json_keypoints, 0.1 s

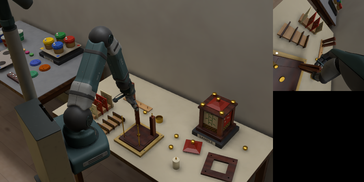R 480 239 162, 25 -36 -90, 36 90 -26, 20, tips 16 30 124, 24 66 125, 6 65 125. Base. Camera -295 -1039 1361, 42 69 -59, 82 -56 -7
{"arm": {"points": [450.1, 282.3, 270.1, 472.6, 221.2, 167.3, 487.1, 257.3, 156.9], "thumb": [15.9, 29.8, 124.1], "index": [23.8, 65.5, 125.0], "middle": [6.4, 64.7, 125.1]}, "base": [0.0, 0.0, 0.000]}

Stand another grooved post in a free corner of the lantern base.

{"arm": {"points": [446.5, 286.1, 258.8, 475.9, 227.8, 157.4, 482.9, 251.0, 149.3], "thumb": [16.1, 33.2, 123.3], "index": [23.6, 64.0, 124.7], "middle": [6.3, 63.7, 124.9]}}
